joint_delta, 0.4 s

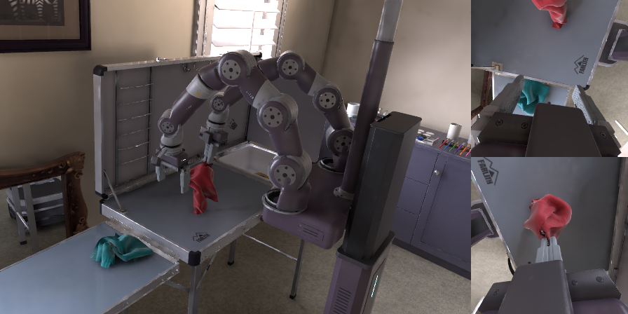R joints -27 29 15 88 1 41 -63, 470 23 981, 9 5 -99, 100 -1 9, 4. L joints 14 21 19 103 17 38 -117, 443 243 969, 6 -17 -98, -100 -2 -6, 94. Torso joints 713. Base. Camera -389 1166 1580, 51 -78 -37, -81 -58 11

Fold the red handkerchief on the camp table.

R562517537527495446440502 L428523506494462468599500 B500500500
